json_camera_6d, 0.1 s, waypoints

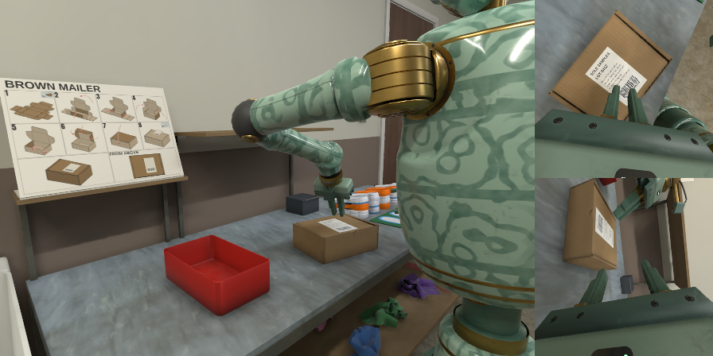R 421 75 1016, -91 14 39, -20 -97 -11, 60. L 226 107 999, 27 82 50, 81 9 -57, 16. Base. Camera 422, -2 -99 -17
{"right": {"position": [0.421, 0.075, 1.016], "rotation": [-0.359, 0.181, -0.916, -0.200, -0.973, -0.114], "gripper": 0.060}, "left": {"position": [0.226, 0.107, 0.999], "rotation": [0.513, -0.565, 0.646, 0.815, 0.086, -0.573], "gripper": 0.016}, "base": [0.000, 0.000, 0.000]}

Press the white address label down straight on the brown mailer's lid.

{"right": {"position": [0.421, 0.075, 1.016], "rotation": [-0.365, 0.182, -0.913, -0.198, -0.973, -0.115], "gripper": 0.060}, "left": {"position": [0.146, 0.092, 0.959], "rotation": [0.506, -0.573, 0.645, 0.819, 0.084, -0.568], "gripper": 0.040}, "base": [0.000, 0.000, 0.000]}
